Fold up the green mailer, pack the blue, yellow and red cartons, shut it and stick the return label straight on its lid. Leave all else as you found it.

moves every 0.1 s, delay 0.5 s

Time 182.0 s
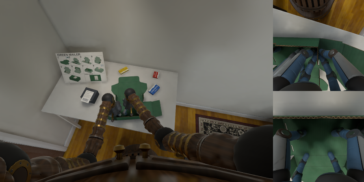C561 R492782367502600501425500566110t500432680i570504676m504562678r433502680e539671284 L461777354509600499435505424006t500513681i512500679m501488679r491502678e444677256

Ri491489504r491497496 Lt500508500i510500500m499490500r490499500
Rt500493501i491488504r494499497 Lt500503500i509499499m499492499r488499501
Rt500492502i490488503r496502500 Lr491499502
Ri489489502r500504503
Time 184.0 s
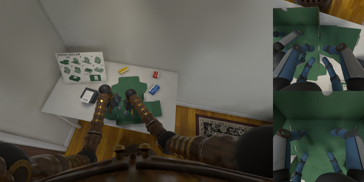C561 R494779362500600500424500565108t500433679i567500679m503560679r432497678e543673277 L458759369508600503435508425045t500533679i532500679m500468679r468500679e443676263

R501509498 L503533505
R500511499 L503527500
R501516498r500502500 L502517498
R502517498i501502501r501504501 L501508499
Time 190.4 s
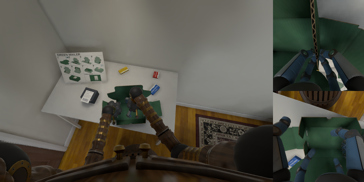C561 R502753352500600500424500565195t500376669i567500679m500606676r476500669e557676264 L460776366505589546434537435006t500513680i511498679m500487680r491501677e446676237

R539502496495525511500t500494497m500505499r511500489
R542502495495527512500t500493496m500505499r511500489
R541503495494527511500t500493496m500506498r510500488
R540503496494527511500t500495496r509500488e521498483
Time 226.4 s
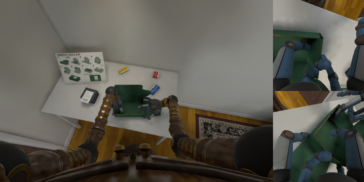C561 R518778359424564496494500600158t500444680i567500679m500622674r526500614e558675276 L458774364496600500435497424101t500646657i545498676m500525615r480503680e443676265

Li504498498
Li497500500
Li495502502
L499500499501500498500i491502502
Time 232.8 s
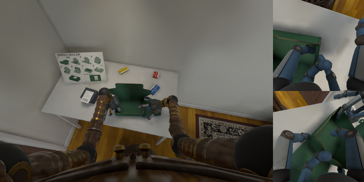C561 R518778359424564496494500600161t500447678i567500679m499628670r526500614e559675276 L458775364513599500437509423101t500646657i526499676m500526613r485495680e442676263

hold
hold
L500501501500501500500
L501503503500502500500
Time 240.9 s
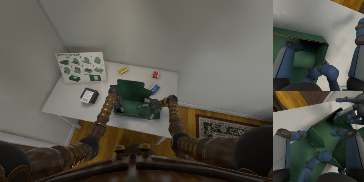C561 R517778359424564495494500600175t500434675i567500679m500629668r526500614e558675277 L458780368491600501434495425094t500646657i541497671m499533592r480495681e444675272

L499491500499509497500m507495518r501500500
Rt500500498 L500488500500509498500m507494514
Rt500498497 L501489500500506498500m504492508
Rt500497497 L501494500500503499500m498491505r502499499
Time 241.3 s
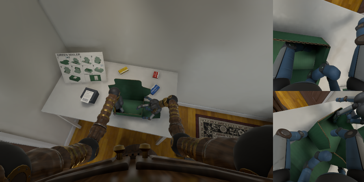C561 R518778359424564495494500600171t500439678i567500679m500629668r526500614e558675277 L458779368492600501430495429093t500646657i541497671m498533597r480495681e444675270

Rt500496497 Li501501501m494495499r503498498
Rt500497499 Lm495500496r504497497
Rt500499501 Lm497503495
Rt500502504 Lm499503497
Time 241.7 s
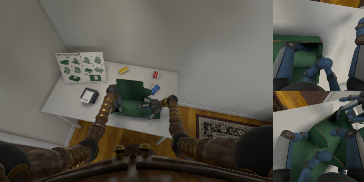C561 R518778359424564495493500600168t500442679i567500679m500629668r526500614e559675276 L458775367496600501421497438098t500646657i541497671m506528616r479496682e444675268

Rt500481501 Li499500499r501500499
Rt500473499 Lm500501499r500501501
Rt500473498 Lr499502502
Rt500480498 Li500500501r498502502
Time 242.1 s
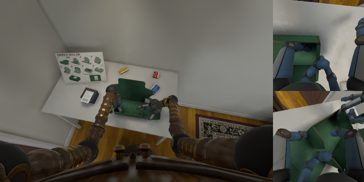C561 R518778359424564495494500600172t500438676i567500679m500629668r526500614e558675276 L458774368496600501420497440104t500646657i541498672m501523616r482494680e443675268

Rt500491500 Li499501504r498503499
Rt500499501 Li495502503r498503498
Rt500503501 Li494502503r497503498
Rt500501501 Li497501503r498502499
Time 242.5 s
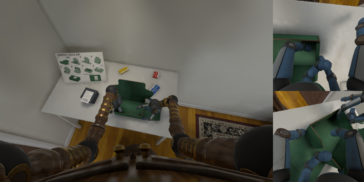C561 R518778359424564495494500600192t500417678i567500679m500629668r526500614e558675276 L458774368496600501420498440101t500646657i541498671m500525614r482495680e443675268

Rt500498501 Li500501504
hold
hold
Rt500499500
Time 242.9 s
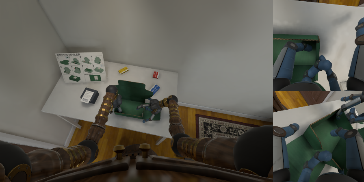C561 R518778359424564495494500600195t500406678i567500679m500629668r526500614e558675276 L458774368496600501420498440101t500646657i539499675m500525613r480498680e443675268

hold
R502498498500503500500
R509492497500510497500 L500498499
R515486495500516495500 L500497499
R523480492500517494500 L500493499500502499500
R535475491500511492500 L501482501500504497500
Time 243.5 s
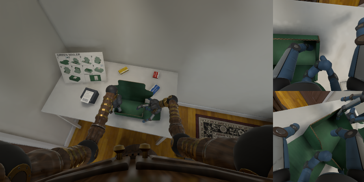C561 R518778359424564495494500600195t500404679i567500679m500629668r526500614e558675276 L458774368496600501420498440101t500646657i538500679m500525613r478500679e443675268

R545470491499504487500 L501474504499505497500
R548465490497501482500 L501473504499505499500
R543466490496501480500 L506476504500505500500
R531474492497500484500 L519482502500508500500
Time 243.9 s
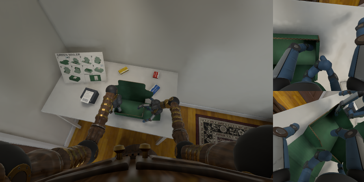C561 R523774358428569507510501599195t500404679i567500679m500629668r526500614e568677258 L458774368497600501420498440101t500646657i538500679m500525613r478500679e444675268

R518484495498500490500 L532488502500512500500
R508493497 L541493502500515500500
L538497502500513500500
L521499500500507499500
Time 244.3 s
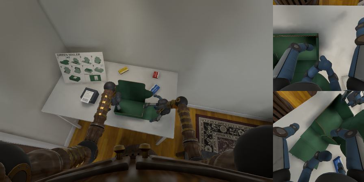C561 R542761354446583510517500598195t500404679i567500679m500629668r526500614e576676246 L459763370499600500416500446101t500646657i538500679m500525613r478500679e443675268

L505499500500502499500
hold
hold
hold
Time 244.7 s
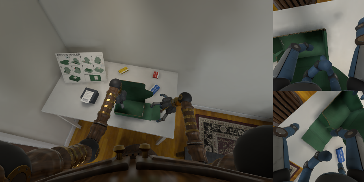C561 R550755353457590508518500598195t500404679i567500679m500629668r526500614e577675244 L473758371499600500407499463101t500646657i538500679m500525613r478500679e445674272

R500499499
hold
R499500499
hold
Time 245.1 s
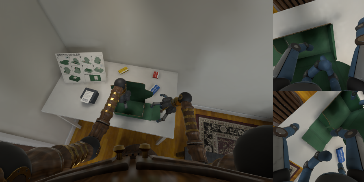C561 R549756353456590508518500598195t500404679i567500679m500629668r526500614e577675244 L476758371500600500406500466101t500646657i538500679m500525613r478500679e445674272

hold
R499499499t500494500i492500500m500496503r500500507
Rt500489498i489500501m500483508r495500514
Rt500474490i489500501m500483508r494500514
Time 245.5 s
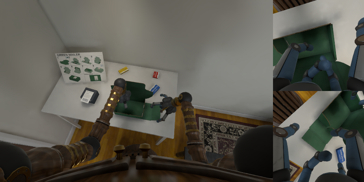C561 R550755353456590508518500598195t500404679i567500679m500629668r526500614e577675244 L476758371500600500406500466101t500646657i538500679m500525613r478500679e445674272

Rt500474489i489500500m500483508r494500514
Rt500479490i488500500m500482506r493500513
Rt500487494i489500499m500482506r492500513
Rt500490495m500482505r491500513
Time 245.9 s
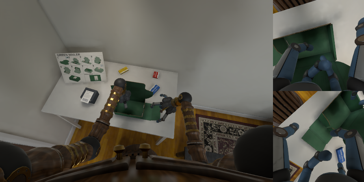C561 R549756353456590508518500598195t500398679i562500679m500624671r525500620e577675244 L476758371500600500406500466101t500646657i538500679m500525613r478500679e445674272

Rt500492496m500482504r491500513
Rt500492495m500482503r490500512
Rt500492495m500482502r489500512
Rt500492495m500482501r488500511
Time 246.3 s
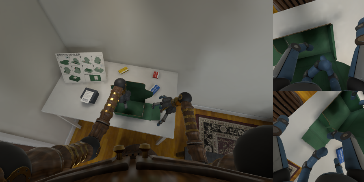C561 R549756353456590508518500598195t500370667i548500679m500601680r517500637e577675244 L476758371500600500406500466101t500646657i538500679m500525613r478500679e445674272

Rt500494495m500482500r488500511
Rm500482499r487500510
Rm500482498r487500510
Rm500482498r486500509
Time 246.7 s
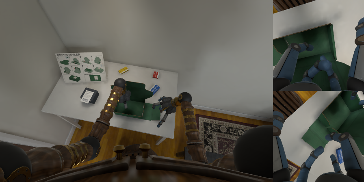C561 R549756353456590508518500598195t500361662i545500679m500583684r507500650e577675244 L476758371500600500406500466101t500646657i538500679m500525613r478500679e445674272

Rt500498499m500483497r485500509
Rm500483496r485500508
Rm500483495r485500506
Rm500483494r487500504
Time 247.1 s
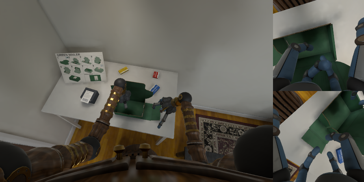C561 R549756353456590508518500598184t500355657i545500679m500558684r490500665e577675244 L476758371500600500406500466101t500646657i538500679m500525613r478500679e445674272

Rm500484493r487500503
Rm500484493r487500503
Rm500485492r487500502
Rm500485491r488500502
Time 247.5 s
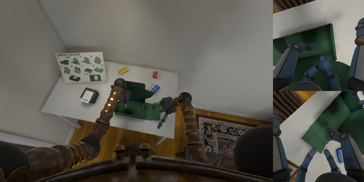C561 R549756353456590508518500598165t500353656i545500679m500538680r473500675e577675244 L476758371500600500406500466101t500646657i538500679m500525613r478500679e445674272

Rm500486491r488500501
Rm500487490r488500501
Rm500487489r488500500
R499500499t500501501m500484485r486500500 L499502498
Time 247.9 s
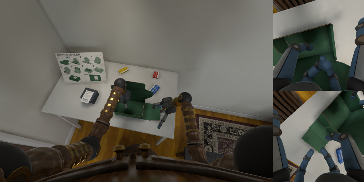C561 R549756353456590508518500598146t500353656i545500679m500518672r458500678e577675244 L476758371500600500406500466101t500646657i538500679m500525613r478500679e445674272

R500505500501500504500m500485484 L500517498
R500511501502500509500t500501501m500486484 L500533498
R500515501502500511500m500488483 L501540498
R500514501502501511500m500489482 L501537498
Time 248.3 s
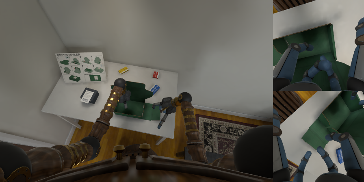C561 R549756353456590508518500598129t500353656i545500679m500502660r444500679e577675244 L476758371500600500406500466101t500646657i538500679m500525613r478500679e445674272

R499507500m500490482 L500522498
R499501499501500502500m500492483
R499499498m500496486 L499499498
Rm500499489
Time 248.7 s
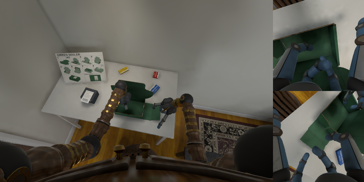C561 R549759353449585509518500598113t500354657i545500679m500486643r434500679e577675245 L477768371500600500406500466101t500646657i538500679m500525613r478500679e446674274

Rm500500494
hold
hold
L499500500500501500500
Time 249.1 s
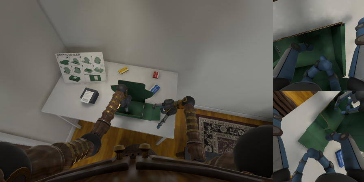C561 R549762353442581511518500598101t500354657i545500679m500474619r434500679e575676246 L477777370500600500406500466101t500646657i538500679m500525613r478500679e446673276

hold
L499499499500500500500
hold
hold
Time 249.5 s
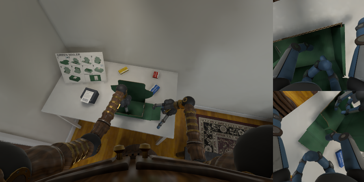C561 R549762354442581511518500598101t500354657i545500679m500474614r434500679e575676247 L477777371500600500406500466101t500646657i538500679m500525613r478500679e446673276

R499513499 L500506499
R498526499 L500513499
R493526500 L499515499
R487518502500500500500 L499512500
R480509503500500501500 L499508499
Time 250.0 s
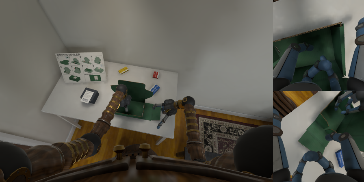C561 R549762354442581511518500598101t500354657i545500679m500474614r434500679e575676247 L477777371500600500406500466101t500646657i538500679m500525613r478500679e446673276

R476502503 L499507498r498500500
R473499503501500501500 L499509498i498499501r497500501
R473497504501500501500 L499510498i498498501r496500502
R477493504500500501500 L499511498i497497502r495500503
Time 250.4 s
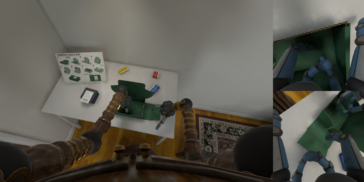C561 R546772354441580510518500598101t500354657i545500679m500474614r433500679e572676251 L477782371500600500406500466101t500646657i538501679m500525613r479500679e446673279

R480487504500500501500r500500499 Li496496503r494499504
R483481504 Li494495502r493499505
R483477503r503501498
R480474503r508501499
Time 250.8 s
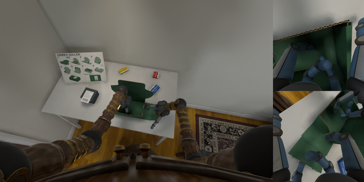C561 R536773356440579511518500598101t500354657i545500679m500474614r433500679e571676253 L477783372500600499406500467101t500646657i538501678m500525613r479500678e446672281

R477474504r513501499
R473478505r515501500
R474482504r515501501
R497487500r509501502
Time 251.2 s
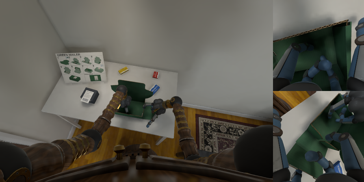C561 R528767358440579511518500598101t500354657i545500679m500474614r428500679e571676253 L477782372500600499406500467101t500646657i537501679m500525613r478500679e446672282

R524491496r501500503e510499492
R540494493500500500500r490499502
R545495492500500499500r481498500
R548498491499500497500r485499498
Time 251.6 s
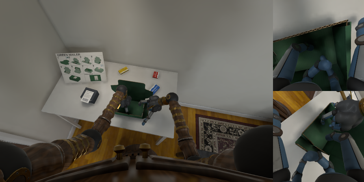C561 R517756360440579511518500598101t500354657i545500679m500474614r440500678e571676252 L477782372500600499406500467101t500646657i537501680m500525613r479500679e446672282

R549501490499500496500r495500498
R549505490499500495500r504501499
R547506491499500494500
R528504494499500495500r504500500
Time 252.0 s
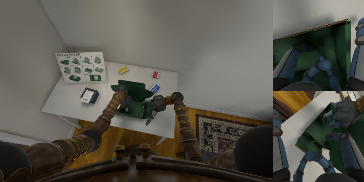C561 R532752358441580511518500598101t500354657i545500679m500474614r434500681e575676248 L477782372500600499406500467101t500646657i532498679m500525613r480501678e446672282

R509502498
hold
Rr501500500
hold
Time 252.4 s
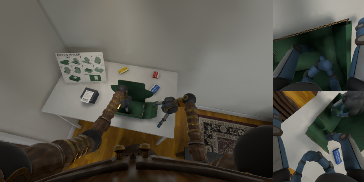C561 R554754354446584510518500598101t500354657i545500679m500474614r430500679e577675246 L477782372500600500406500466101t500646657i531498678m500525613r480501678e446672282

hold
R499499500
hold
hold
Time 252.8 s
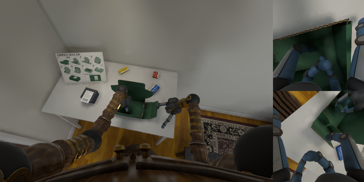C561 R556755353448585510518500598101t500354657i545500679m500474614r432500679e577675245 L477782372500600500406500466101t500646657i531498678m500525613r480501678e446672282

R499500500
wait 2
Rr515500501
Rr509500504
Rr509500503
Rr510500503
Rr512500501
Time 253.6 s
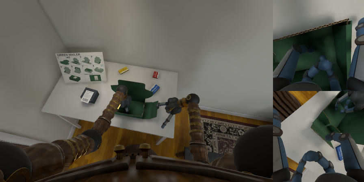C561 R556755353448585510518500598101t500354657i545500679m500474614r432500679e577675246 L477782372500600500406500466101t500646657i531498678m500525613r480501678e446672282

Rr513500501
Rr515500499
Rr516500498
Rr517500497
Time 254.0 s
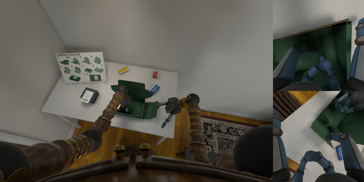C561 R556755353448585510518500598101t500354657i545500679m500474614r444500683e577675246 L477782372500600500406500466101t500646657i531498678m500525613r480501678e446672282

Rr516500496
Rr512500497
hold
R501503499
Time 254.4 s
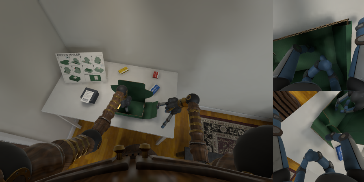C561 R556755353448585510518500598101t500354657i545500679m500474614r461500683e577675246 L477782372500600500406500466101t500646657i531498678m500525613r480501678e446672282

R511518498500500501500
R520535498500500503500
R511542499501500504500
R494538501501500503500
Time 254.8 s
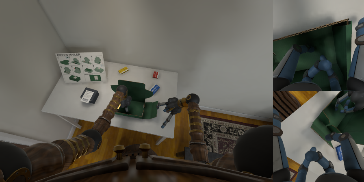C561 R556755353448585510518500598101t500354657i545500679m500474614r477500679e577675246 L477782372500600500406500466101t500646657i531498678m500525613r480501678e446672282

R479517503501500502500
R471494505
R468482505i500500501
R467481505500500500500e507499493
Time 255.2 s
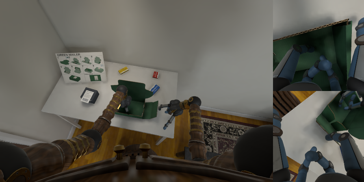C561 R561768353444582510518500598101t500354657i545500679m500474614r478500679e573676251 L477782372500600500406500466101t500646657i531498678m500525613r480501678e446672282

R466484505
R465487506i500499501
R464492507
R463496506i501499500
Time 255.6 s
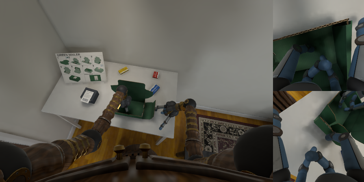C561 R551768355442581511518500598101t500354657i545500679m500474614r478500679e573676251 L477782372500600500406500466101t500646657i531498678m500525613r480501678e446672281

R463501506500500499500i502500499
R465507505500500497500i504501499
R472511504498500491500i504501499
R479513503497500485500i503501500
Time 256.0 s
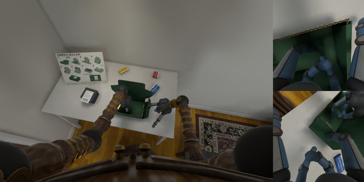C561 R536763357442581511518500598101t500354657i544500680m500474614r478500679e574676251 L477782372500600500406500466101t500646657i531498678m500525613r480501678e446672282

R483513503496500478500i502501501
R488513501496499473500i501501503
R492513501496497473500i498500503
R495513501497494476500i495499503
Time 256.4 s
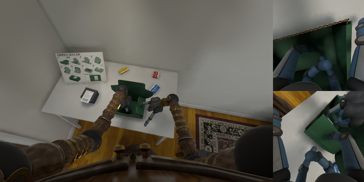C561 R522766360447584509518500598101t500354657i545500678m500474614r478500679e570677254 L477782372500600500406500466101t500646657i531498678m500525613r480501678e447672282

R500509500501485485500i493498501
R504504497503476496500i492498499
R506502496503472501500i493497496
R506502497504472503500i498496496
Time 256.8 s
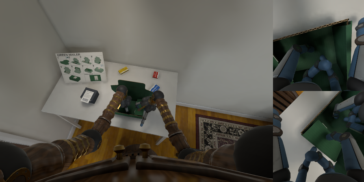C561 R518772361479598504516500599101t500354657i548501680m500474614r478500679e563677262 L477782372500600500406500466101t500646657i531498678m500525613r480501678e447672282

R506502498504472504500i503496497
R506501498504474504500i505496497
R505501499503484502500
Ri499496498
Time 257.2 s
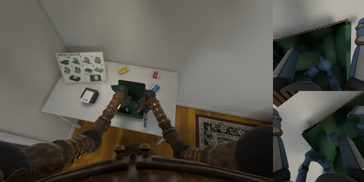C561 R519774360489599503484496599101t500354657i543501681m500474614r478500679e561677264 L477782372500600500406500466101t500646657i531497678m500525613r480500678e447672281

Ri494496500
Ri489496502
Ri490496502
Ri490497502
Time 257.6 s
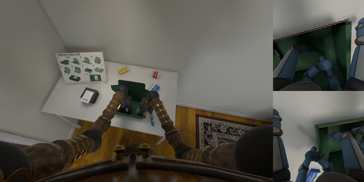C561 R520775360483598503452489587101t500354657i549500677m500474614r478500679e563677262 L477782372500600500406500466101t500646657i531498678m500525613r480500678e447672281

Ri490500500
Ri490502498
Ri492503495
R501501501i498504497
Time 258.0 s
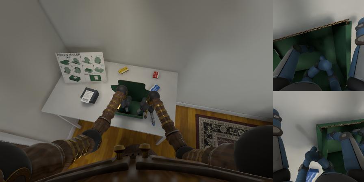C561 R520775360483598503452488587101t500354657i545498680m500474614r478500679e563677262 L477782372500600500406500466101t500646657i531497678m500525613r480500678e447672281

R498501502i504502497
R497502502i506499497
Ri506496497
R499500500i505493499
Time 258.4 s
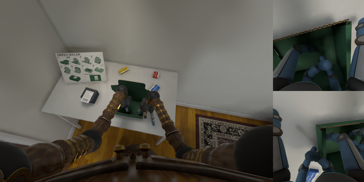C561 R520775360483598503451489587101t500354657i542501681m500474614r478500679e563677262 L477782372500600500406500466101t500646657i531497678m500525613r480500678e447672282

Ri501491502
R500500499i493492503
Ri490498502r510500499
Ri490502502
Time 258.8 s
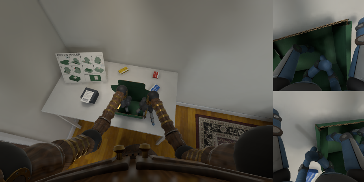C561 R519775360483598503452489587101t500354657i547503677m500474614r478500679e562677263 L477782372500600500406500466101t500646657i531498678m500525613r480501678e447672281

Ri484504497r509500499
Ri479503492r504500500
Rr504500500
Rr506501500
